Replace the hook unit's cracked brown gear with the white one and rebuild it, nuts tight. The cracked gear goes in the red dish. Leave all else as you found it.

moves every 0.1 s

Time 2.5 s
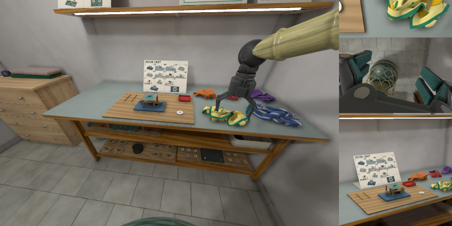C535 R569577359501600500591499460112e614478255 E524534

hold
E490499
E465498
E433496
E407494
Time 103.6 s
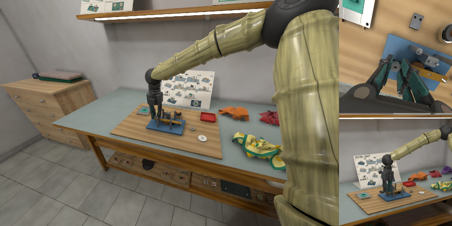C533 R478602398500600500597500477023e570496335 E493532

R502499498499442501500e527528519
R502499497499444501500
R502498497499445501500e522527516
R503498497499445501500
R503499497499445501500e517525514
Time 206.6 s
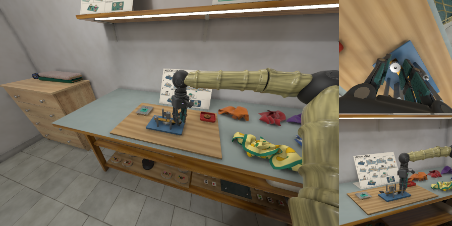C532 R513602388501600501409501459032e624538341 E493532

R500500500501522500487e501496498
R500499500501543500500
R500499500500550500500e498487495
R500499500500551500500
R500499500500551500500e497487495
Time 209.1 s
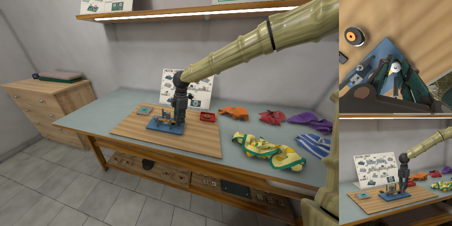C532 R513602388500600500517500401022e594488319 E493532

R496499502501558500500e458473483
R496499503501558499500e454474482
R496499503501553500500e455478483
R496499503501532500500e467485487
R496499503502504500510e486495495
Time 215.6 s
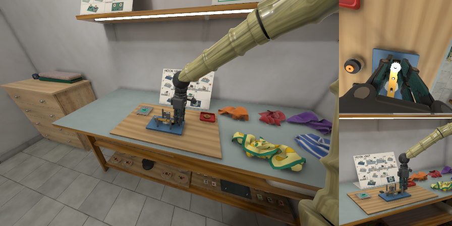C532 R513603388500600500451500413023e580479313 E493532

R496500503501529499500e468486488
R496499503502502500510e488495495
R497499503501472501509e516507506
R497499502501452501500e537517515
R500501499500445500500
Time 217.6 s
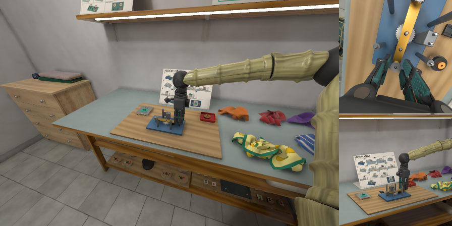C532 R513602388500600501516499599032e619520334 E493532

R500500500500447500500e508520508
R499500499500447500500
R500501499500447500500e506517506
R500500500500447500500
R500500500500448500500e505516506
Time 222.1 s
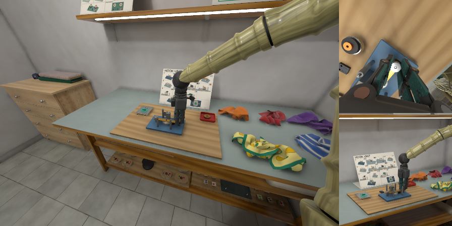C532 R513603388501600500503500400022e588484317 E493532

R496499502501522500500e484490494
R496499502501521500500
R496499502501521500500
R496499502501522501500
R496499503501522501500
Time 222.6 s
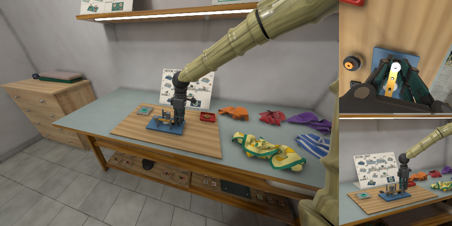C532 R513603388501600500463500407022e579479313 E493532

R496499503501519500500e475489491
R499500500500498500500e502501501
hold
hold
hold
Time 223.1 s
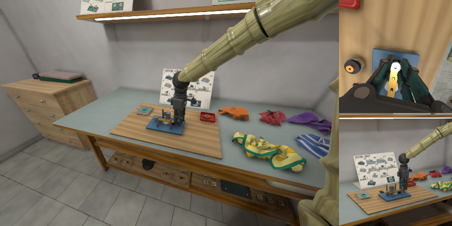C532 R514603388501600500459500409022e578478312 E493532

hold
R500500500500500500500
hold
hold
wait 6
R500500500500500500510
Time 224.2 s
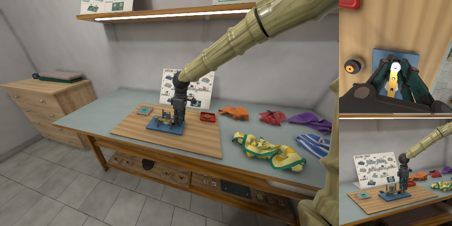C532 R514603388501600500459500409022e578478312 E493532

hold
hold
hold
R499495500500499500500
R499486500
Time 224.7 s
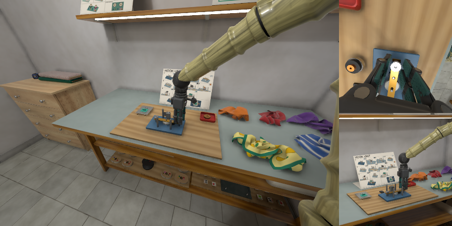C532 R514602388501600500460500408032e578478311 E493532

R499477502500495500500
R500470505500486500500e517502496
R501470513500475500526e525510505
R502475524500462500500e528520518
R501485532499453500500e527528529
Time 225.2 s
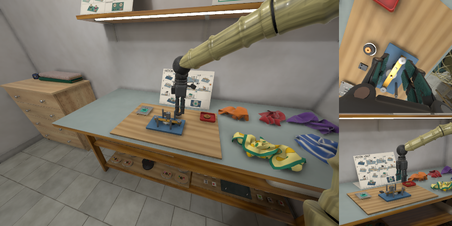C532 R514588394501600500496500400044e588481313 E493532

R502495537499449501500e523534535
R502503538500448501500e518536536
R502510536501448501500e514538535
R501517533501450501500e511537533
R501526526501456500500e508535529
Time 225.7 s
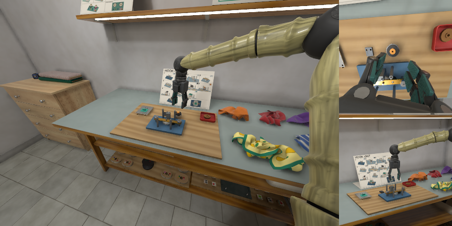C532 R514590414500600500581500441058e597501331 E493532

R501530519501465500500e506530524
R500528510500478500500
R500520503500490500500
R499511500501497500500
hold
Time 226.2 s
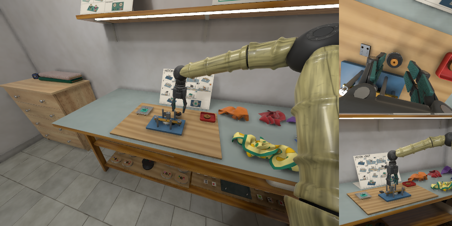C532 R514602419500600500597500474058e598511339 E493532

hold
R500500500
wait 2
R498506501
R497513502
R498518502
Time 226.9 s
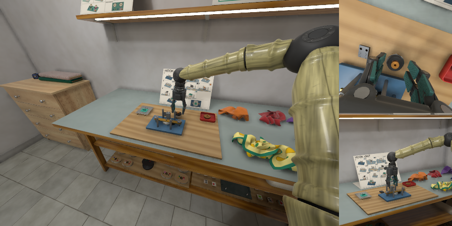C533 R514606420500600500596500474058e598511340 E493532

R499518501e501509506
R500517500
R500515500
R499508499
hold
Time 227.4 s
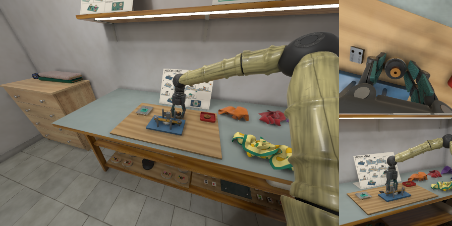C532 R514613420500600500597500474058e597514343 E493532

hold
R500500500500500500485
hold
hold
hold
R500498500
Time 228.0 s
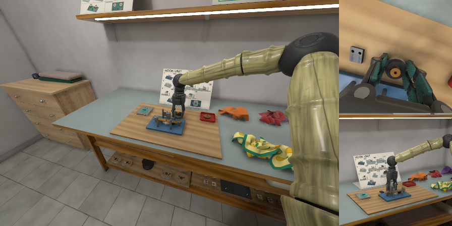C532 R514613420500600500597500474047e597514343 E493532

R500494500500500500494
R500489500
R500486500
R499487500
R499492500
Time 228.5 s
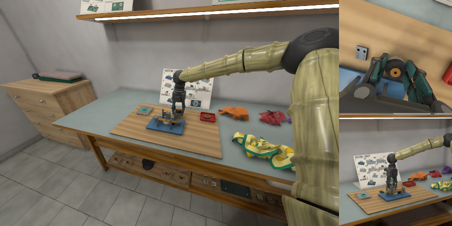C532 R514608420500600500596500474047e597512341 E493532

hold
hold
R500492500
R499482499e503497496
R497470496e503492493
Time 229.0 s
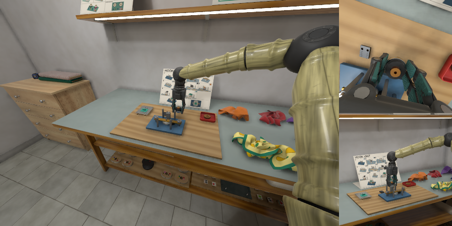C532 R514604420500600500596500474047e598511340 E493532

R494462491e501486489
R486462482
R479469474
R474477468
R472486465e493485489
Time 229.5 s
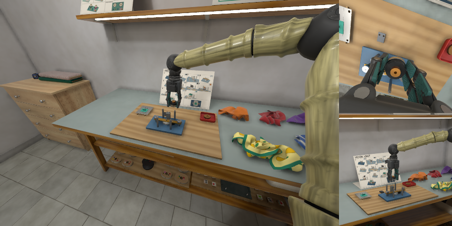C532 R504586407500600500596500474047e595501333 E493532

R473498466e493490494
R476508470499501501500e492493497
R482520478e493499502
R488528486e494504506
R494527494e496506507
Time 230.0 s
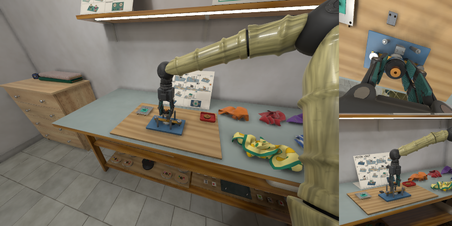C532 R494594395500600500596500473047e591499332 E493532

R498519498e498506506
R500510499
hold
R500500500
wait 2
R500500499
R500500498501499499500
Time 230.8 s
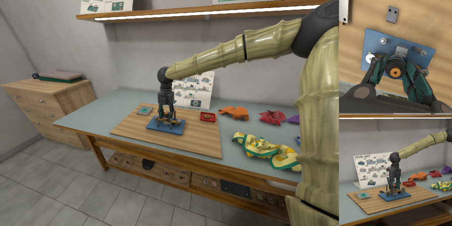C532 R494599394499600500596501473047e591500334 E493532

R500500498
R500501498500499500500
R500503499
R500505500
R500504500
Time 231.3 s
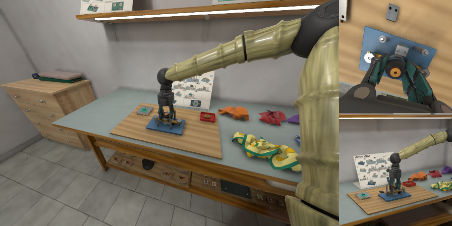C532 R494601393500600500597500474047e590500334 E493532

R500504500
R500504500
R500504500
R500504500
R500504500
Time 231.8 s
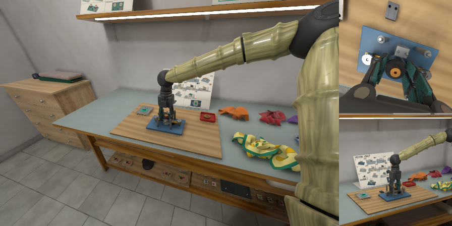C532 R494603393500600500597500474047e590501335 E493532

R499504500
R500500500
hold
hold
R499500500
hold
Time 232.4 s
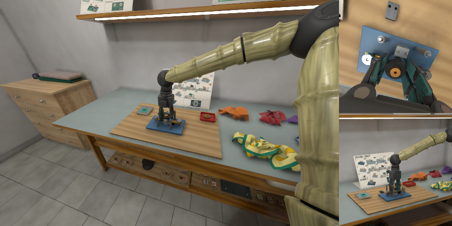C532 R494603393500600500597500474047e590501334 E493532

hold
R500500500500500500511
hold
R499500499
hold
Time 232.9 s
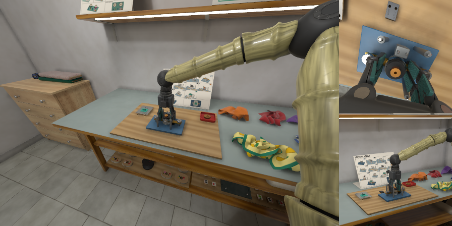C532 R494603393500600500597500474058e590501334 E493532

R499499500
R500492500
R500482500
R500470500e504492491
R500465501e504492490
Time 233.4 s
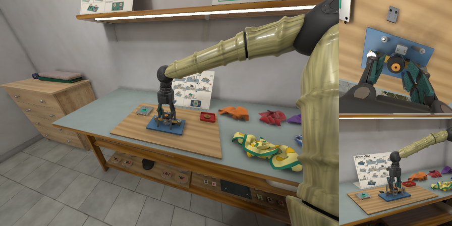C532 R494596393500600500597500474058e590498332 E493532

R500471509e500495495
R498480519500500500478e494500503
R496493533e488508513
R496504543e482515521
R496513548e480520525
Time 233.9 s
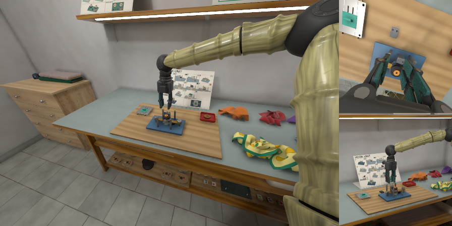C532 R492587407500600500597500474036e586501336 E493532

R496519547e479522525
R496527539e481523523
R497534530e486523521
R498531518
R499524508
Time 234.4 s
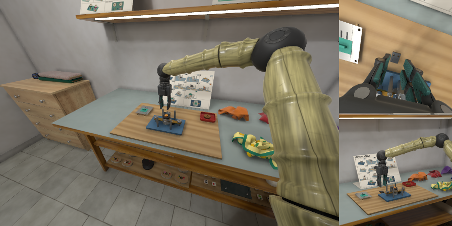C533 R491601426500600499597500474036e577512347 E493532

R499513501
R500505499
hold
R500500500
hold
hold
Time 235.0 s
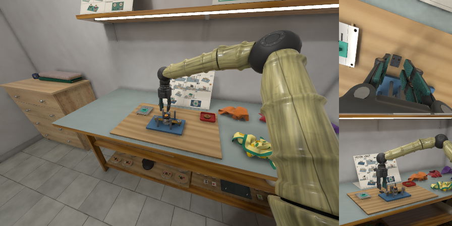C532 R491605426500600500597500475036e577513348 E493532

R500505500
R500511500
R500515500
R500516500499501500500e500508505
R499514500e501508505
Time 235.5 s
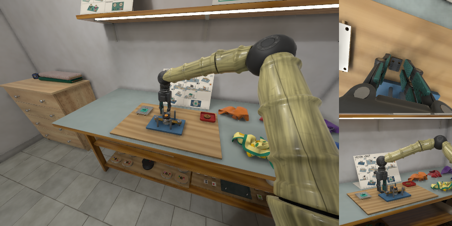C532 R491612426500600499596500474036e576515350 E493532

R499511500500500500500e500505504
R500506499
hold
hold
R500501500500500500487
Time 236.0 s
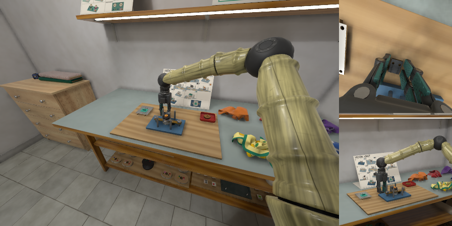C532 R491614426500600500597500474036e576517351 E493532

hold
hold
hold
R499500500
R499495500500500500493
R499490500500500500504
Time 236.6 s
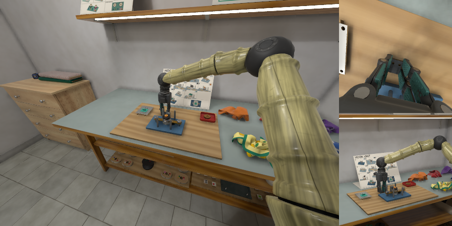C533 R491614426500600500597500474027e576517350 E493532

R500486500
R500487500
R500492500
hold
hold
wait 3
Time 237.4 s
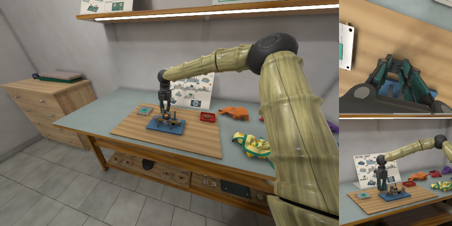C532 R491609426500600500597500474027e576515349 E493532

R500492499
R500483498e504495495
R501472493e507490491
R503466486e509484486
R505463477e513479481
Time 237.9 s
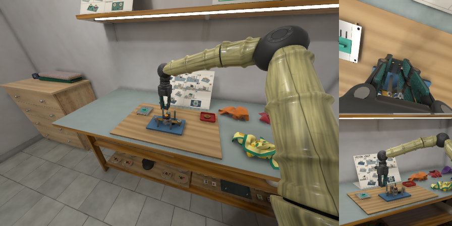C533 R491598423500600500596500474027e579510345 E493532

R506467469e517478478
R507475465e519480478
R507484465e519484480
R506496470
R505507478
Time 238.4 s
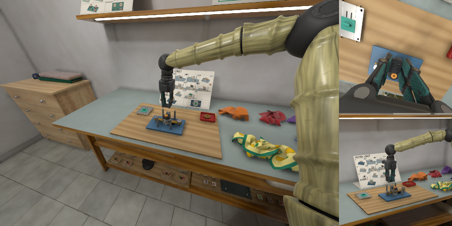C532 R495587406500600501596500474027e588500334 E493532

R502515488
R500515495
R500510498
R500504499
hold
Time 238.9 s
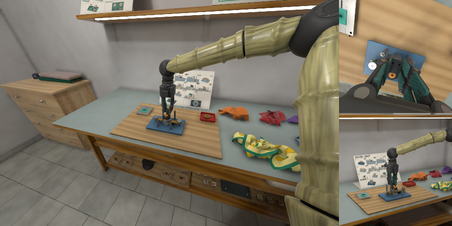C532 R496593402500600500596500474027e589500334 E493532

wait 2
R500500499
R500500498
R500501498500499501500
R500503499
R500504500500500500500e502504502
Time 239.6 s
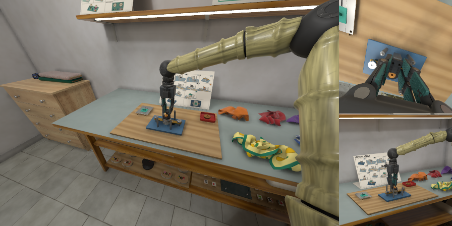C532 R496593402499600500597501475027e590500334 E493532

R500505500
R500505500
R500505500
R500505500
R500505499
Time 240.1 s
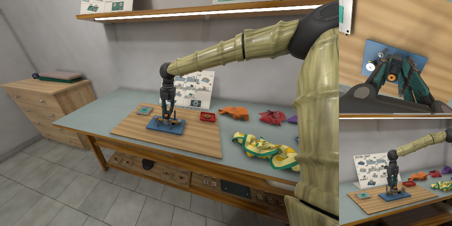C532 R496596402499600500597501474027e590501335 E493532

R500504499
R500500500
hold
hold
hold
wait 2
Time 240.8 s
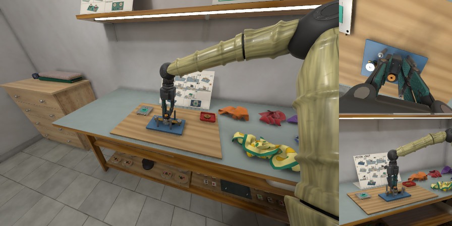C532 R496596402499600500597501474027e590501335 E493532

R499500500500500500510
R499500500500500500508
hold
hold
hold
R500494499
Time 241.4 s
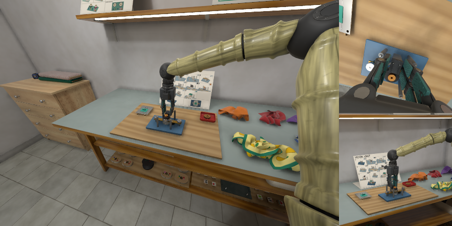C532 R496596402499600500597501474036e590501335 E493532

R500485500
R495479503
R488479509500500500540
R478487517500500500540e478503510
R468497526500500500540e467509519
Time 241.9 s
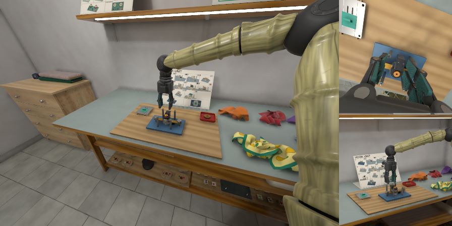C532 R491587406499600500597501474061e585500335 E493532

R461504531500500500540e458513523
R458506533500500499531e454516523
R458506533e453519522
R459507533501501500500e453520520
R459511532e454523518
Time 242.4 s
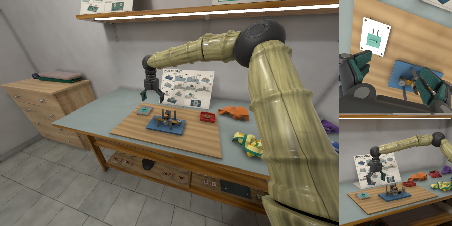C532 R471589422500600499597499474111e559509348 E493532

R460515532e453527518
R465522528e459529516
R471531523e466529515
R482532515e478523511
R492527507e491515507
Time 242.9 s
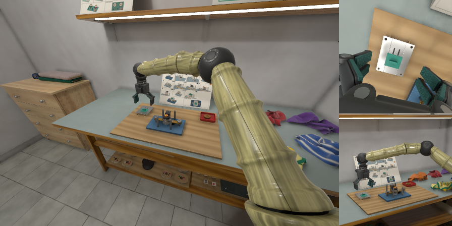C533 R452601436500600499596499474111e539524356 E493532

R498517502e499507503
R500507500e501502501
Re501500500
R500500500
hold
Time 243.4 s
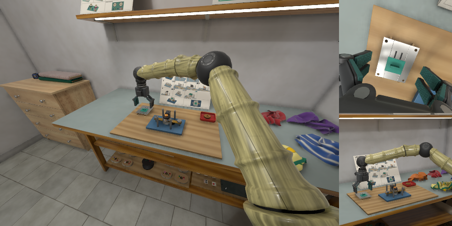C532 R451607437500600500596500474112e538526357 E493532

hold
hold
R500505499
R500511500
R500515500
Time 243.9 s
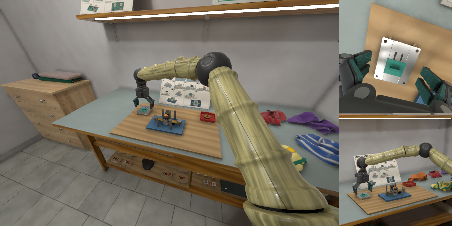C532 R451610438500600500596500474111e538527357 E493532

R500516500
R500514499
R500511500
R500506500
hold
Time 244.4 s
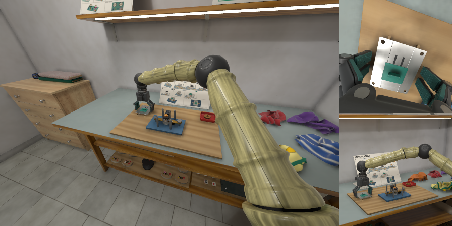C532 R451616437500600500596500474112e538529358 E493532

hold
R500499500501500500479
R500500500
hold
R500501500500500500492
